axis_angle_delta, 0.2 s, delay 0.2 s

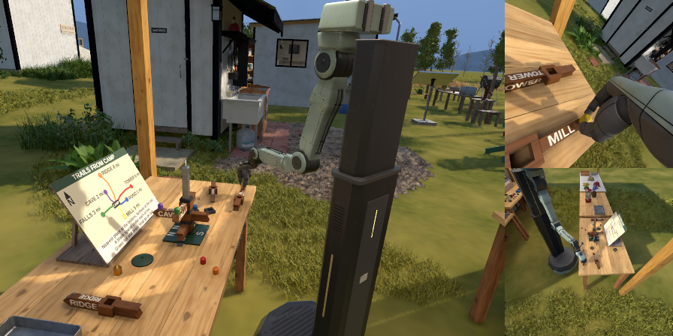R 644 -32 64, 4 -1 -100, 99 -17 4, 7, tips 21 37 148, 22 72 150, 8 54 76, -14 51 68. Base. Camera -691 958 740, 74 -58 -33, -61 -79 5

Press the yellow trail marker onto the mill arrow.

position: -0.3 -0.4 0.9; rotation: 0.05 1.00 0.03 0.4; gripper: 0.0; thumb: 0.3 1.7 -0.5; index: 0.2 -1.5 -0.6; middle: 0.0 -0.1 0.1; ring: 0.0 0.0 0.0
base: 0.0 0.0 0.0
